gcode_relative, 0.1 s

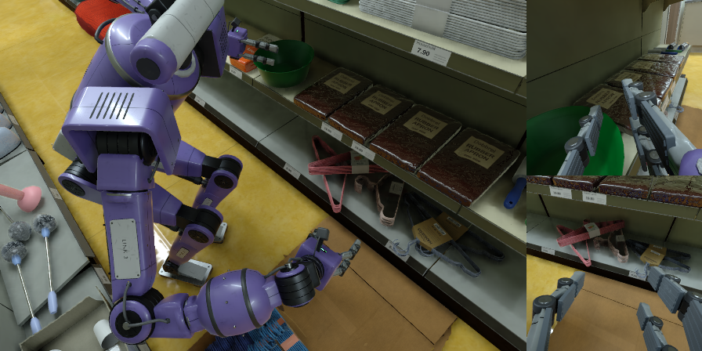R 598 -144 497, 24 79 -56, 91 -39 -16, 80. L 274 514 647, 97 0 -25, 3 -99 12, 34. Camera 639 -651 1340, -25 62 -74, 96 26 -11

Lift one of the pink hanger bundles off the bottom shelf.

T2 G91 G1 X3.2 Y-22.7 Z-9.3 A-0.2 B0.6 C-3.3 S34.3
